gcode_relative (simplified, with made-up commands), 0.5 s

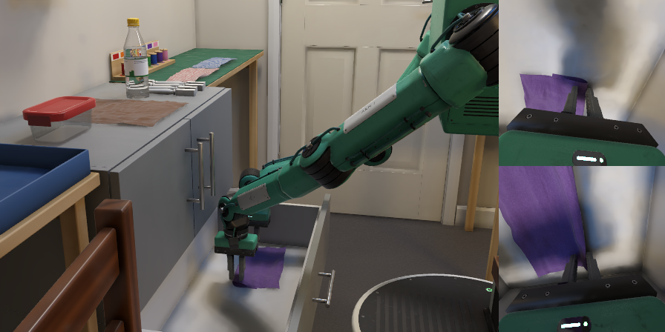R 614 -228 330, -1 0 -100, 100 0 -1, 19. L 611 -30 333, 0 0 -100, 100 0 0, 17. Base. Camera 258 1330 1127, 21 -92 -32, -97 -23 0

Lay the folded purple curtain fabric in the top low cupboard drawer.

T1 G91 G1 X5.5 Y-0.1 Z11.4 A0.3 B-0.3 C0.1 S31.9
T2 G91 G1 X5.0 Y0.1 Z9.8 A0.1 B0.1 C0.0 S32.8
